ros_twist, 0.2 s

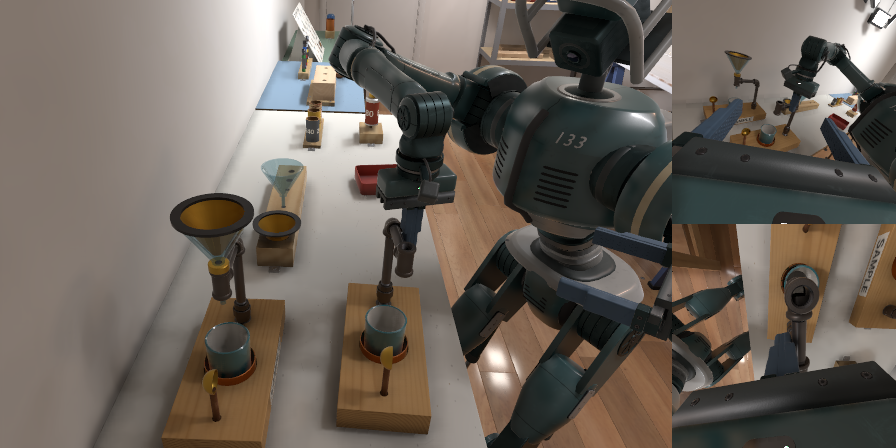R 378 13 225, -1 -1 -100, 98 -21 -1, 0. L 331 283 344, 40 -92 -7, -91 -40 6, 110. Base. Camera 796 559 669, -39 -75 -53, -90 44 3

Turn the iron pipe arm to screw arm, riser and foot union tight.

right_twist: {linear: {x: 0.179, y: -0.122, z: -0.001}, angular: {x: 0.01, y: 0.01, z: 0.15}}
right_gripper: {position: 0.000}
left_twist: {linear: {x: 0.000, y: 0.000, z: 0.000}, angular: {x: 0.00, y: 0.00, z: 0.00}}
left_gripper: {position: 0.110}
cmd_vel: {linear: {x: 0.000, y: 0.000}, angular: {z: 0.00}}
